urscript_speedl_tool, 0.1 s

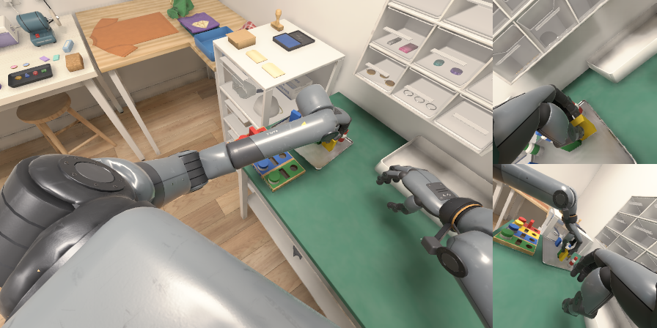R 354 475 233, -5 95 31, -13 -32 94, 44, tips 17 17 124, 26 77 125, 6 77 125, -15 77 121. L 282 526 460, 10 99 5, -85 11 -51, 11, tips 17 -32 123, 25 -59 124, 6 -60 124, -14 -43 56. Base. Camera 610, 0 83 56, 100 0 0

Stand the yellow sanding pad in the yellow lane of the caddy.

speedl(in_tool([0.000, 0.000, 0.000, 0.00, 0.00, 0.00]), a=5) # right
rq_move(138) # right
set_thumb([0.000, 0.000, 0.000]) # right
set_index([0.000, 0.000, 0.000]) # right
set_middle([0.000, 0.000, 0.000]) # right
set_ring([0.000, 0.000, 0.000]) # right
speedl(in_tool([-0.014, 0.097, -0.031, 0.00, 0.00, 0.00]), a=5) # left
rq_move(255) # left
set_thumb([0.000, 0.000, 0.000]) # left
set_index([0.000, 0.000, 0.000]) # left
set_middle([0.000, 0.000, 0.000]) # left
set_ring([0.000, 0.000, 0.000]) # left
set_base([0.000, 0.000, 0.00])
